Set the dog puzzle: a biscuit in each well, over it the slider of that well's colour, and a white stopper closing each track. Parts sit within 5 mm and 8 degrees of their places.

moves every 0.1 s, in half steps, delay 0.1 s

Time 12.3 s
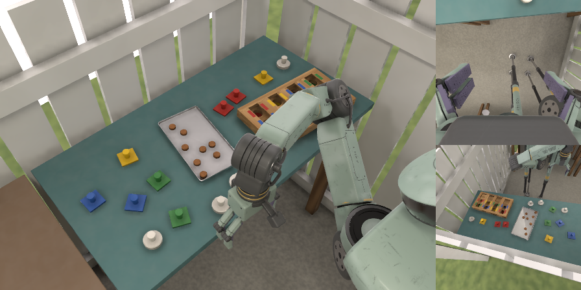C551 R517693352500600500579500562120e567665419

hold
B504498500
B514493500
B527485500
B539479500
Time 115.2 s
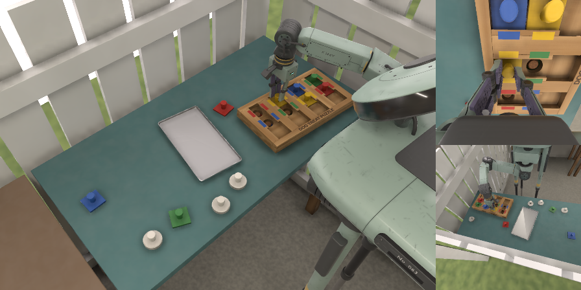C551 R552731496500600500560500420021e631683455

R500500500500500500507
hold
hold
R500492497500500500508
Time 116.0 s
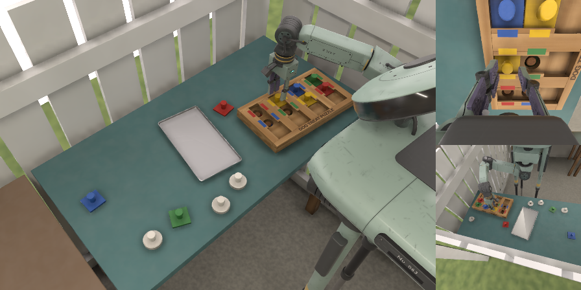C551 R551727495500600500559500419036e630681454

R445480422500506500500
R437488410500508500500
R434494408500508500500
R434496408499508502500
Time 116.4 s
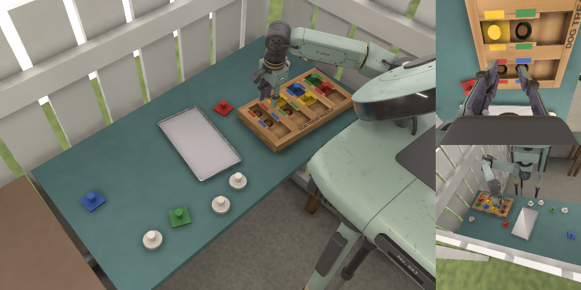C551 R538723477500600501554501416036e624674456

R436498409499508502500e453496528
R434502408499508502500e443498533
R434506410499506502500e434506538
R434506408499506502500e424504538
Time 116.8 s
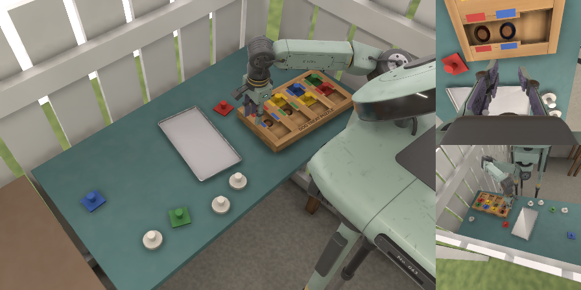C551 R525723459500600501550501413036e613672462

R433506406499508502500e416498534
R434508408499508502500e405502532
R436508409497508500500e399506530
R434510408497508500500e387514528
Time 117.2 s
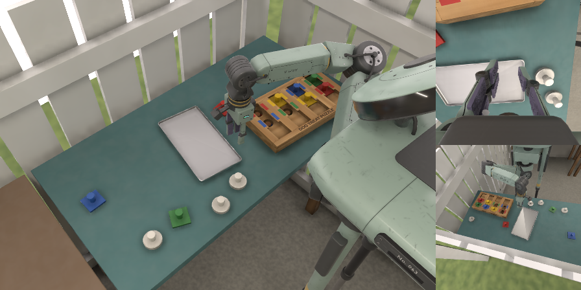C551 R513724441500600501546501411036e599672467

R436508409499508502500e389500513
R436508409499506502500e384504507
R437508410499508502500e381506499
R433510409499508502500e373516492
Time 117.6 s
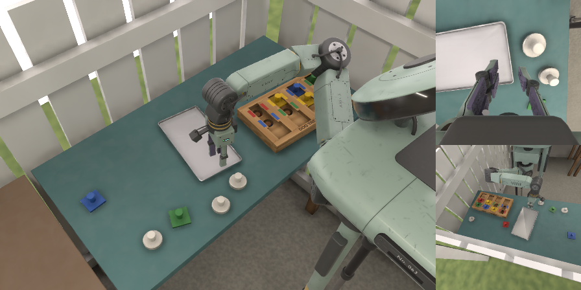C551 R499726422500600501541500409036e574672471

R434510410499508502500e376516482
R436510409499508502500e382502469
R436508409499508502500e392492458
R437506413500506503500e392514458
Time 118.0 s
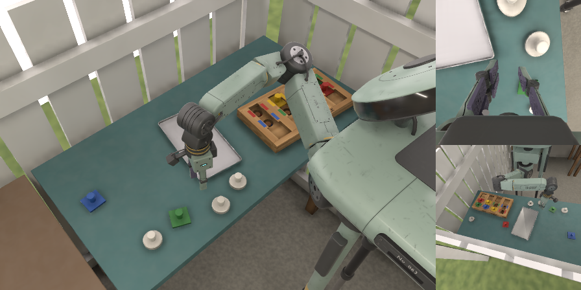C551 R484728400501600500535500406036e542673464

R446506425499506502500e409520459
R460506442499506502500e436506464
R473504461e459500474
R486502480e480500486
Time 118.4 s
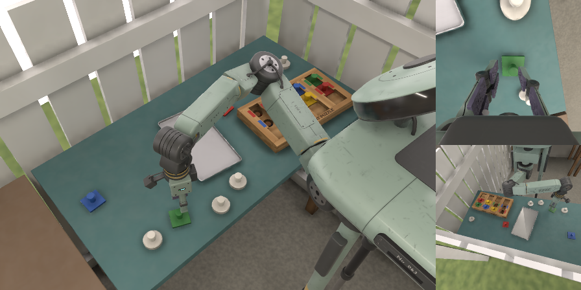C551 R474729387500600500531500405036e529676458

hold
R500500500500502500500
hold
hold
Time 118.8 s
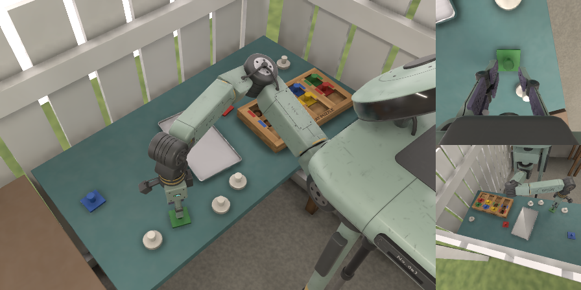C551 R472729384500600500530500405036e526676456

R502518501
R504534501500498500500
R503538503
R502528501500500500481
